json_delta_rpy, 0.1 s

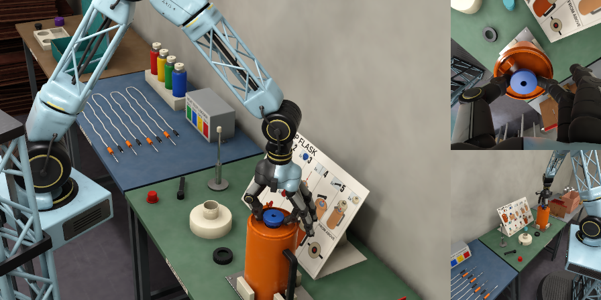R 443 -433 995, 1 -1 -100, 46 -89 1, 45, tips 0 -40 175, 30 94 177, 0 28 177, -30 94 177. Camera -548 -1133 1957, 63 56 -54, 67 -74 2

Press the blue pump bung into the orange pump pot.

{"arm": {"position": {"x": -0.1, "y": -0.2, "z": -1.0}, "grip": 0.19}}
